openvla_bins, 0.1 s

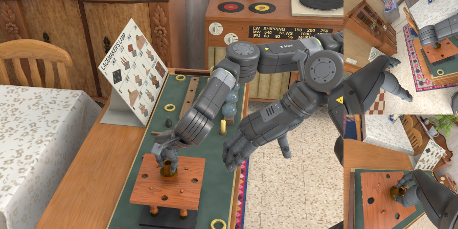R -11 142 1126, 6 79 61, -62 -44 65, 20, tips 14 28 124, 24 62 125, 7 63 125, -10 43 56, -22 42 51. L 172 82 796, 6 79 61, 100 -7 0, 96, tips 15 12 123, 21 -106 124, 4 -106 125, -13 -107 122, -28 -104 102. Base. Camera 994, -6 -79 -61

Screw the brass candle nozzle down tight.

128 128 128 129 132 131 12 128 128 128 128 128 128 128 128 128 128 128 128 128 128 128 128 128 128 128 128 128 255 128 128 128 128 128 128 128 128 128 128 128 128 128 128 128 128 128 128
